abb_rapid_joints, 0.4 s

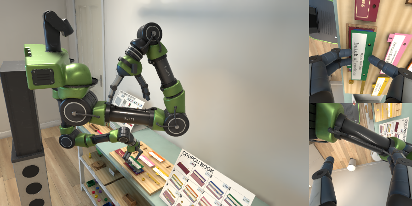R joints 29 78 129 20 115 -14, 232 -344 1450, 0 0 -100, 100 0 0, 126, tips 0 -75 146, 12 74 147, -12 74 147. L joints -36 -4 111 -28 -77 -136, 440 25 858, 1 0 -100, 99 16 1, 34, tips 0 26 129, 12 -26 130, -12 -26 131. Torso joints 651. Base. Camera -65 -999 1707, 50 79 -35, 86 -51 6
T_ROB_R: MoveAbsJ [28.8,78.0,129.3,20.1,114.9,-14.0], vmax, fine, tool0;
T_ROB_R: g_MoveTo 126.1;
T_ROB_R: Set_thumb [0.0,-74.8,145.6];
T_ROB_R: Set_index [11.5,73.6,146.7];
T_ROB_R: Set_middle [-11.5,73.6,146.7];
T_ROB_L: MoveAbsJ [-35.9,-3.6,110.7,-28.2,-77.2,-136.3], vmax, fine, tool0;
T_ROB_L: g_MoveTo 34.2;
T_ROB_L: Set_thumb [0.0,25.6,129.3];
T_ROB_L: Set_index [11.5,-25.7,130.5];
T_ROB_L: Set_middle [-11.5,-25.6,130.6];
Set_torso [650.7];
Set_base [0.0,0.0,0.0];

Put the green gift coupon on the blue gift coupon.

T_ROB_L: MoveAbsJ [-35.9,-3.9,109.4,-28.4,-75.8,-135.5], vmax, fine, tool0;
T_ROB_L: g_MoveTo 19.3;
T_ROB_L: Set_thumb [0.0,21.5,127.9];
T_ROB_L: Set_index [11.5,-22.5,129.4];
T_ROB_L: Set_middle [-11.5,-23.6,129.9];
Set_base [0.0,-0.1,0.0];
